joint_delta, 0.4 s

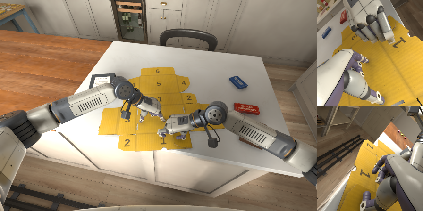R joints 34 44 -59 111 84 -51 -44, 405 -48 14, 1 23 -97, 3 97 23, 28, tips 16 17 107, 16 76 107, 6 44 74, -10 40 66, -22 39 60. L joints 56 33 -74 94 81 -58 -35, 492 29 15, 1 2 -100, -5 100 2, 60, tips 15 2 126, 15 -102 125, 6 -44 72, -10 -40 64, -21 -39 57. Torso joints 928. Base. Head 0 52. Camera 121 -1 593, 62 0 -79, 0 -100 0

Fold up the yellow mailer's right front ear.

R521553538535561467496499t500500500i500500500m500500500r500500500l500500499 L496495494486497498495476t500487501i501517503m500500495r500500495l500500497 T499 B500500500
